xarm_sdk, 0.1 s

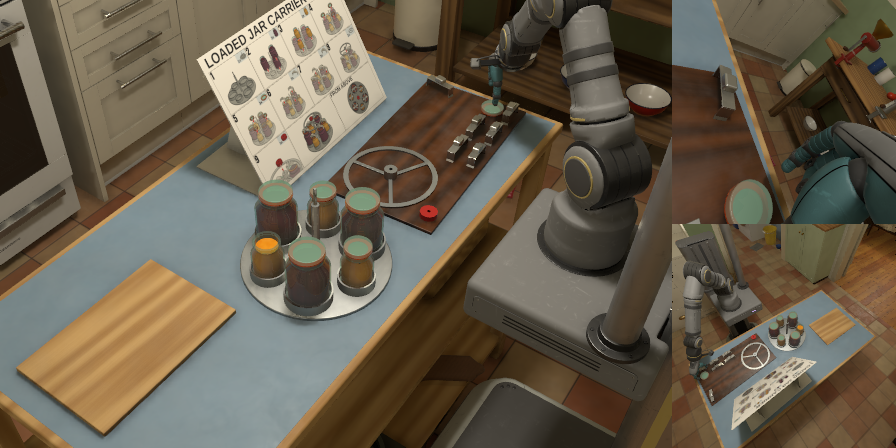R 404 -352 870, 0 0 -100, 57 -82 0, 40, tips 13 3 104, 12 75 106, 5 37 62. Base. Camera -148 986 1816, 42 -59 -69, -81 -59 0
arm.set_servo_cartesian([404.3, -352.0, 869.8, -179.8, 0.0, 34.4])
arm.set_gripper_position(426)
arm.move_thumb(13.0, 2.9, 104.2)
arm.move_index(12.2, 75.1, 105.6)
arm.move_middle(5.1, 36.8, 62.1)
base.move(0.0, 0.0, 0.0)

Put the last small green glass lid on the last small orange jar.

arm.set_servo_cartesian([405.4, -363.5, 843.5, -180.1, -0.2, 33.3])
arm.move_thumb(12.9, 3.0, 104.2)
arm.move_index(12.2, 75.3, 105.6)
arm.move_middle(5.2, 37.0, 61.9)
